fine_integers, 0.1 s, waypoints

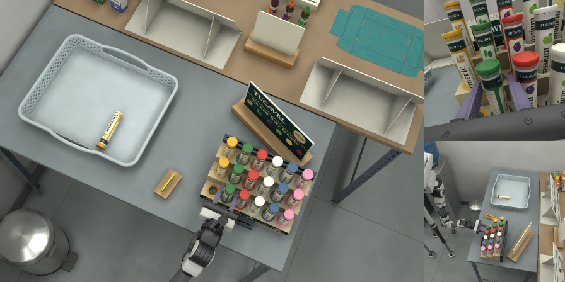R 691 -340 986, 96 -21 -15, -21 -98 0, 41. Base. Camera 244 -262 2494, 37 1 -93, 19 -98 7
69100,-34026,98570,22718,-2433,19428,4098,0,0,0

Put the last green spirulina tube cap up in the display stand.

67777,-33782,98771,22713,-2446,19431,4098,11,-2,1
